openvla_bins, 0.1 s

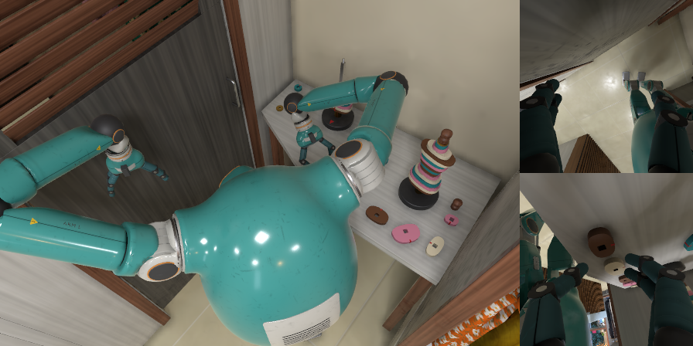R 214 -30 1281, 43 83 36, 88 -47 1, 52, tips 0 -35 145, 12 34 147, -12 34 146. L -338 28 1028, 1 53 85, 96 -24 13, 126, tips 0 75 145, 12 -74 147, -12 -74 147. Base. Camera 1113, -10 -56 -82

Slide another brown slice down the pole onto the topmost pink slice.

129 131 132 128 128 128 104 128 128 128 128 128 128 128 128 128 128 128 128 128 128 128 255 128 128 128 128 128 128 128 128 128 128 128 128
